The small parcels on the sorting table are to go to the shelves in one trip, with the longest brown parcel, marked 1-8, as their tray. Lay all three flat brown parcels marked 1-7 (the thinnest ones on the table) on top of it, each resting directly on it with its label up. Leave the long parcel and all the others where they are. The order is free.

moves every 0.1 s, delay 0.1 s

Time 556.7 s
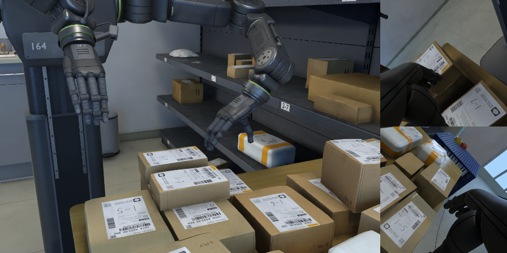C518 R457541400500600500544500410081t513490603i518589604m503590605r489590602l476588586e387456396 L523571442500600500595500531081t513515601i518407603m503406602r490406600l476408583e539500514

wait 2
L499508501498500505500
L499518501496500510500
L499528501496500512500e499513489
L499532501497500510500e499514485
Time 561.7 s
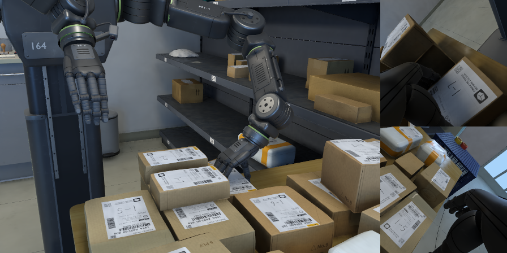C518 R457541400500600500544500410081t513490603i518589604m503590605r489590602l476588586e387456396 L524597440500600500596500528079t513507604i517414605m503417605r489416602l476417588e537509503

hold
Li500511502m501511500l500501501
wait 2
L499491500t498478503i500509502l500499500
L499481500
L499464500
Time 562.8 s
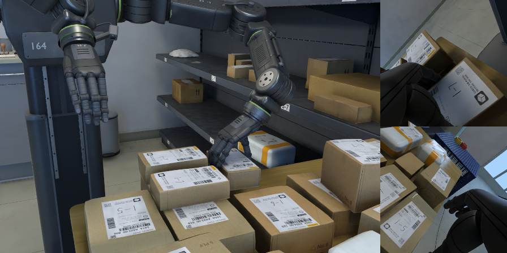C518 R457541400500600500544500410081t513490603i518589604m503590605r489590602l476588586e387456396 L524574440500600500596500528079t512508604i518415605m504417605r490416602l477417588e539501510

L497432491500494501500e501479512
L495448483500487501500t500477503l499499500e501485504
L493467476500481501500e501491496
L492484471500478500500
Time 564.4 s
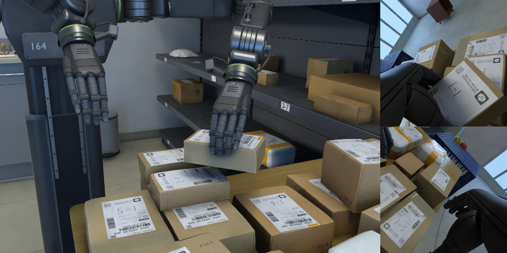C518 R457541400500600500544500410081t513490603i518589604m503590605r489590602l476588586e387456396 L514558403500600501530499595079t513508604i518415605m504417605r490416602l477416588e538491495

L491500469499476500500
L491500469499476499500i499509502l500501501
L491501469500476499500
L492501468499475499500
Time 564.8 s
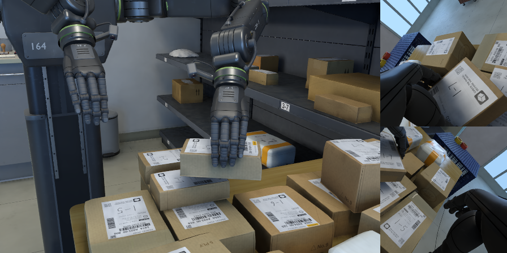C518 R457541400500600500544500410081t513490603i518589604m503590605r489590602l476588586e387456396 L512559393500600501503499600079t513508604i517415605m504417605r489416603l477417589e536491485

L492501468499475499500e487503464
L491501468499475499500r501502500l500499500e485502463
L491504470499477499500
L492514475500480499500
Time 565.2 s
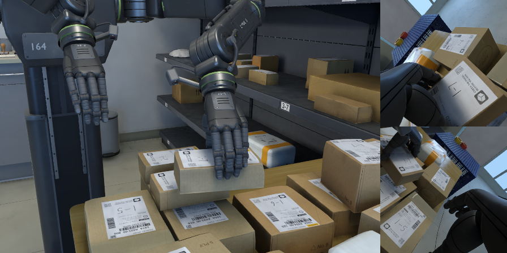C518 R457541400500600500544500410081t513490603i518589604m503590605r489590602l476588586e387456396 L509559382500600500475500597079t513508604i517414605m504417605r490416602l477417588e531492474

L494525481500485499500l500501501
L496530489
L498528496
L499519500
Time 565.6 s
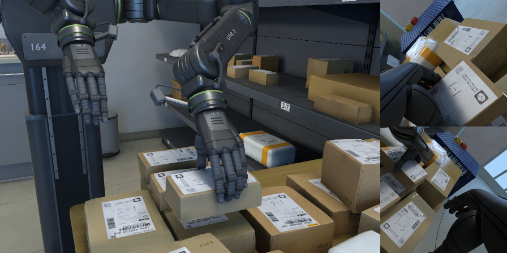C518 R457541400500600500544500410081t513490603i518589604m503590605r489590602l476588586e387456396 L508568378500600500466500594080t513508604i517414605m504417605r490416602l477417589e527497467

Lr500503501l500499500
hold
hold
Li500509502r500502500l500501501
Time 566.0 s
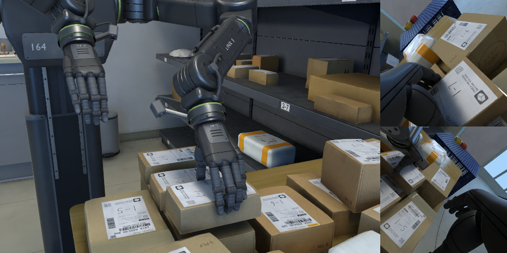C518 R457541400500600500544500410081t513490603i518589604m503590605r489590602l476588586e387456396 L508570378500600500466500594080t513508604i517414605m504417605r490416603l477417589e526499466

hold
L499501501
L499505502
L499510502500499500500t499478503l500499500
L499513502
L499513501
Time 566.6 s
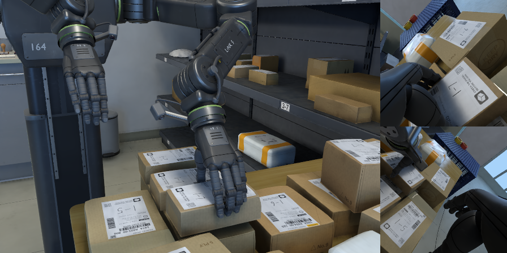C518 R457541400500600500544500410081t513490603i518589604m503590605r489590602l476588586e387456396 L508573379500600500465500594080t513508604i518414605m504417605r490416602l477417588e526501466

L499510501l500501501
L499507501t499489502i500504501m500506500r500501500
Lt500499500i500501500m500500501r500499500l500499500
Lt500501500i500499500m500499500
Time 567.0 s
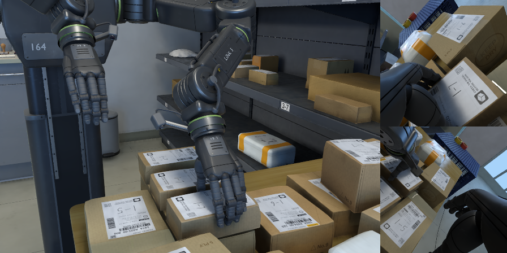C518 R457541400500600500544500410081t513490603i518589604m503590605r489590602l476588586e387456396 L508576379500600500465500594081t513509603i518414605m504416606r490416602l477417588e526503466

Lt500501500i500499500m500498500r500498500l500498499
Lt500501500i500499500m500498500r500498500
Li500499500m500498500r500497500l500497498
Lt500503498i500495498m500493498r500493498l500495497
Li500495498
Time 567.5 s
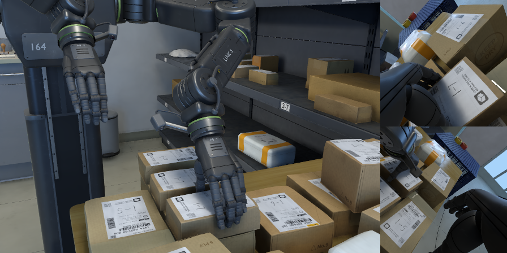C518 R457541400500600500544500410081t513490603i518589604m503590605r489590602l476588586e387456396 L508577379500600500465500594081t513513602i518408603m503412605r489411602l477415587e526503466

Lt500503498i500495497
Lt502501499i500498498
Lt502499501i500501500r500499500
Ll500498499
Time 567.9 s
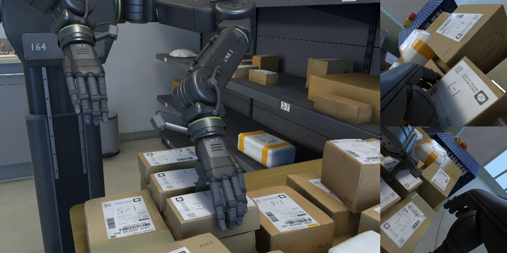C518 R457541400500600500544500410081t513490603i518589604m503590605r489590602l476588586e387456396 L508577379500600500465500594081t514515601i518408603m503407604r489407600l477412586e526503466

Li500499499
Lt498499500i500497498
Li500496497l499498499
Li501495497l499498498
L499498500i501496498
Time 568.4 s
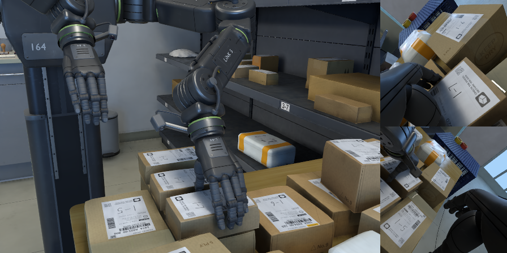C518 R457541400500600500544500410081t513490603i518589604m503590605r489590602l476588586e387456396 L508577379500600500465500594081t513514601i518408603m503407604r489406601l477410584e526503466

L499492500i500498499
L499483500i500499499l499497498e501489499
L499469501i500498499l499497498e504481503
L501458502e506476506
L510453506e509474512
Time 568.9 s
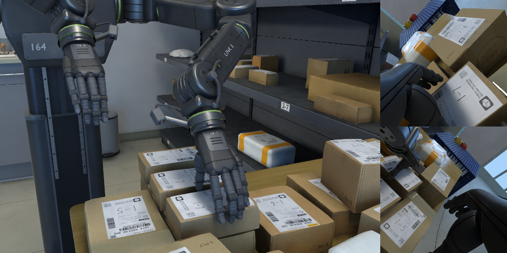C518 R457541400500600500544500410081t513490603i518589604m503590605r489590602l476588586e387456396 L508571379500600500465500594081t513514601i518410604m503407604r489406601l476408583e527498467

L521453510
L532461514
L537470516
L534480514
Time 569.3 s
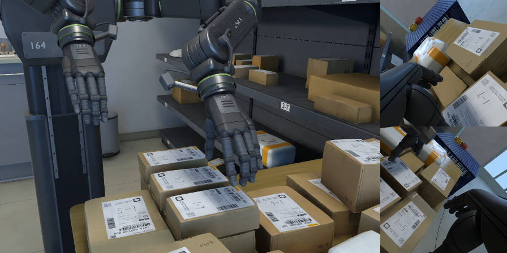C518 R457541400500600500544500410081t513490603i518589604m503590605r489590602l476588586e387456396 L515556382500600500465500594081t513514601i518410604m503407604r489406601l476408583e531491474

L527486511
L515491507
L507495504500500500500
hold
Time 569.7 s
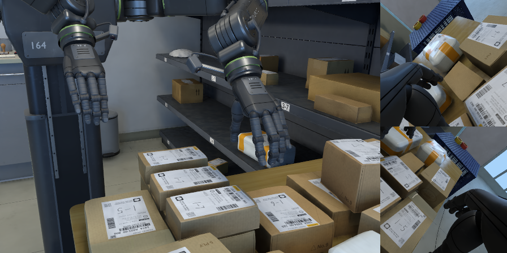C518 R457541400500600500544500410081t513490603i518589604m503590605r489590602l476588586e387456396 L524552385500600500465500594081t513514601i518409604m503407604r489406601l476408583e533489479

hold
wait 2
L498499500
hold
hold
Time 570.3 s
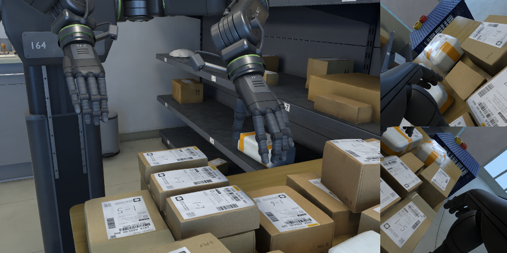C518 R457541400500600500544500410081t513490603i518589604m503590605r489590602l476588586e387456396 L525552385500600500465500594081t513514601i518409603m503407604r489406601l476408583e533489479

hold
hold
hold
Li500498499
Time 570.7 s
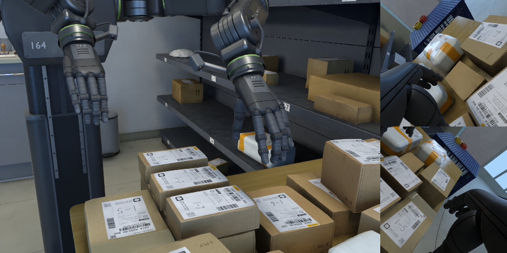C518 R457541400500600500544500410081t513490603i518589604m503590605r489590602l476588586e387456396 L525552385500600500465500594081t513514601i518409603m503407604r489406601l476408583e533489479

hold
hold
hold
hold
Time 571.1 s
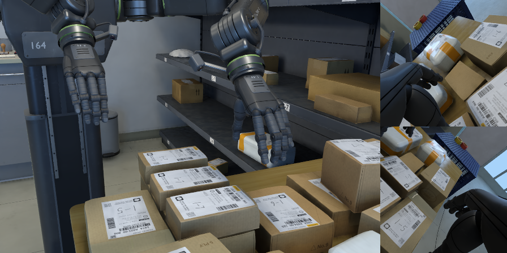C518 R457541400500600500544500410081t513490603i518589604m503590605r489590602l476588586e387456396 L525552385500600500465500594081t513514601i518410604m503407604r489406601l476408583e533489479

done
